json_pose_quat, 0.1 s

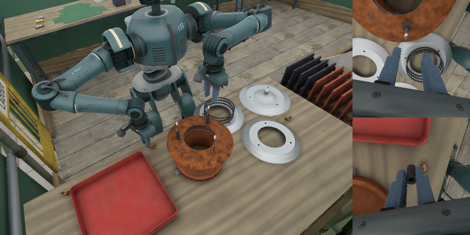R 327 -277 109, 0 0 -100, -95 -30 0, 15. L 421 -8 299, 0 -1 -100, -100 -4 0, 32. Base. Camera 871 -412 829, -60 33 -73, 54 84 -7
{"right": {"position": [0.327, -0.277, 0.109], "rotation": [0.002, -0.806, 0.591, 0.000], "gripper": 0.015}, "left": {"position": [0.421, -0.008, 0.299], "rotation": [0.003, 0.722, -0.692, 0.004], "gripper": 0.032}, "base": [0.000, 0.000, 0.000]}

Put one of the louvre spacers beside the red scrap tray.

{"right": {"position": [0.323, -0.280, 0.061], "rotation": [0.002, -0.816, 0.579, 0.000], "gripper": 0.000}, "left": {"position": [0.434, -0.024, 0.298], "rotation": [0.002, 0.714, -0.700, 0.006]}}
